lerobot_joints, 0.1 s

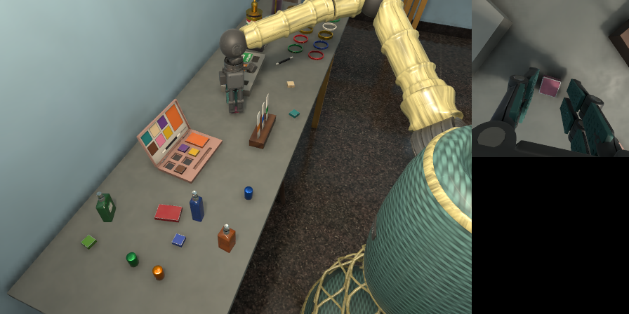R joints 133 58 45 107 -71 -79 10, 695 -391 38, -1 -1 -100, -47 88 0, 44. Torso joints 424. Camera 395 515 795, 21 -64 -74, -95 -31 0
{"j1.pos": 133.3, "j2.pos": 58.5, "j3.pos": 45.0, "j4.pos": 106.8, "j5.pos": -71.2, "j6.pos": -79.0, "j7.pos": 9.6, "grip.pos": 39, "t1.pos": 423.8}

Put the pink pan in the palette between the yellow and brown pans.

{"j1.pos": 132.7, "j2.pos": 58.5, "j3.pos": 44.5, "j4.pos": 106.9, "j5.pos": -71.8, "j6.pos": -78.0, "j7.pos": 9.6, "grip.pos": 39, "t1.pos": 423.9}
